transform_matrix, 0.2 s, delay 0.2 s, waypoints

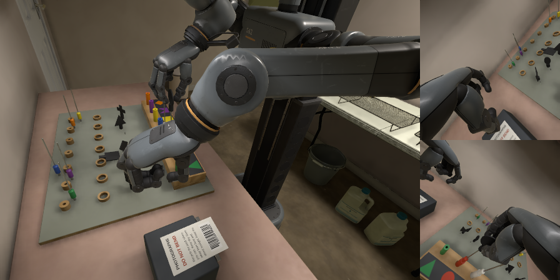R 475 129 1065, 9 2 -100, 99 8 10, 16, tips 17 30 123, 25 63 125, 6 62 124, -13 40 62. L 571 352 1024, 0 0 -100, -96 28 0, 20, tips 17 -21 108, 26 -72 109, 6 -44 74, -13 -40 66. Base. Camera 621 606 1315, -40 -69 -60, -90 43 10
right matrix: -0.077 0.993 0.094 0.475 0.997 0.075 0.015 0.129 0.008 0.095 -0.995 1.065; gripper: 0.016; thumb: 0.017 0.030 0.123; index: 0.025 0.063 0.125; middle: 0.006 0.062 0.124; ring: -0.013 0.040 0.062
left matrix: -0.284 -0.959 0.003 0.571 -0.959 0.284 0.001 0.352 -0.002 -0.003 -1.000 1.024; gripper: 0.020; thumb: 0.017 -0.021 0.108; index: 0.026 -0.072 0.109; middle: 0.006 -0.044 0.074; ring: -0.013 -0.040 0.066
base: 0.000 0.000 0.000

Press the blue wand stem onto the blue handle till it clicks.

right matrix: -0.075 0.993 0.086 0.479 0.997 0.074 0.012 0.127 0.006 0.087 -0.996 1.104; gripper: 0.024; thumb: 0.017 0.026 0.123; index: 0.025 0.068 0.124; middle: 0.006 0.067 0.124; ring: -0.013 0.040 0.066
left matrix: -0.286 -0.958 0.000 0.571 -0.958 0.286 0.000 0.352 0.000 0.000 -1.000 1.024; thumb: 0.017 -0.021 0.109; index: 0.026 -0.072 0.108; ring: -0.013 -0.040 0.067
base: 0.000 0.000 0.001
